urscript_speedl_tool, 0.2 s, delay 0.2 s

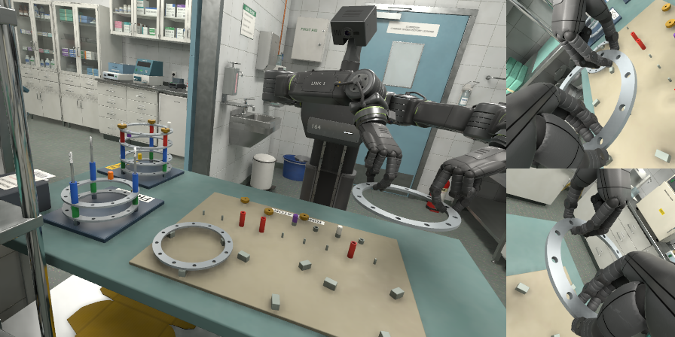R 271 181 526, -5 100 -7, 25 -5 -97, 13, tips 12 25 105, 20 50 106, 6 51 105, -8 36 47, -18 35 43. L 367 179 446, -6 100 -7, 100 5 -7, 13, tips 12 -26 104, 19 -51 105, 5 -52 105, -8 -36 47, -18 -35 43. Base. Camera 400, 4 33 94, 99 -13 0

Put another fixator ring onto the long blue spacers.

speedl(in_tool([-0.010, -0.002, 0.001, 0.00, 0.00, 0.00]), a=5) # right
rq_move(254) # right
set_thumb([0.000, 0.000, 0.000]) # right
set_index([0.000, 0.000, 0.000]) # right
set_middle([0.000, 0.000, 0.000]) # right
set_ring([0.000, 0.000, 0.000]) # right
set_little([0.000, 0.000, 0.000]) # right
speedl(in_tool([-0.001, -0.010, 0.000, 0.00, 0.00, 0.00]), a=5) # left
rq_move(254) # left
set_thumb([0.000, 0.000, 0.000]) # left
set_index([0.000, 0.000, 0.000]) # left
set_middle([0.000, 0.000, 0.000]) # left
set_ring([0.000, 0.000, 0.000]) # left
set_little([0.000, 0.000, 0.000]) # left
set_base([0.022, -0.180, -0.10])
